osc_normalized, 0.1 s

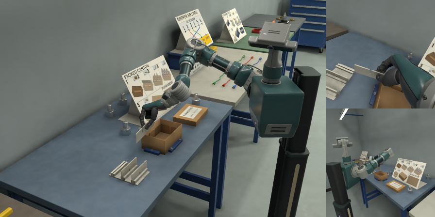R 580 -5 144, 28 26 -92, 87 -48 13, 0, tips 15 40 124, 24 53 126, 7 53 125, -10 41 58, -21 40 52. Base. Camera 522 1349 878, -1 -90 -43, -100 1 0

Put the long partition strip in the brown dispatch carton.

[-0.098, -0.114, 0.016, 0.000, 0.000, 0.000, 0.99, 0.000, 0.000, 0.000, 0.000, 0.000, 0.000, 0.000, 0.000, 0.000, 0.000, 0.000, 0.000, 0.000, 0.000, 0.000, 0.000, 0.000, 0.000]
